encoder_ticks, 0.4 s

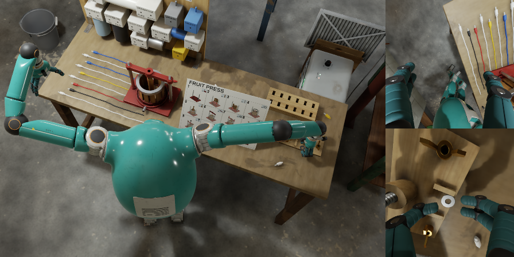R joints 67 125 -121 73 -30 52 -70, 81 -767 23, 1 2 -100, -100 -2 -1, 37, tips 0 -28 130, 12 26 131, -12 26 131. L joints 105 108 -62 98 -68 113 -30, 361 469 315, 1 0 -100, 64 -77 1, 126, tips 0 75 145, 12 -74 147, -12 -74 147. Torso joints 458. Base. Camera -621 -98 1771, 44 -5 -90, -7 -100 3
2806,3473,671,2876,1712,2639,1247,37,0,-28,130,12,26,131,-12,26,131,3246,3273,1340,3159,1274,3338,1712,126,0,75,145,12,-74,147,-12,-74,147,458,0,0,2048

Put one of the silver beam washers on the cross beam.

2813,3446,640,2859,1740,2629,1235,36,0,-27,129,12,25,131,-12,26,131,3246,3273,1340,3160,1274,3338,1713,126,0,75,145,12,-74,147,-12,-74,147,458,0,0,2048
